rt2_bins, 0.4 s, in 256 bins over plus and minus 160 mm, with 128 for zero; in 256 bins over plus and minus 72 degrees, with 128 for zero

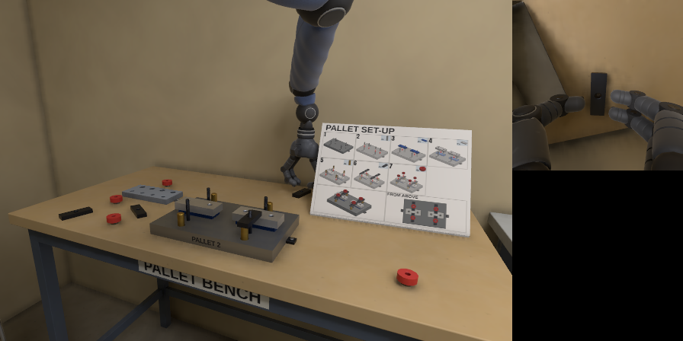R 898 -604 891, -1 1 -100, 57 82 0, 37, tips 0 -31 158, 15 29 160, -15 29 160. Base. Camera -187 -543 1239, 96 10 -26, 10 -99 1

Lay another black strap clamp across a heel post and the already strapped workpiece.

0 128 129 118 128 128 130 194 128 128 128 128 128 128 128 128 128 128 128 128
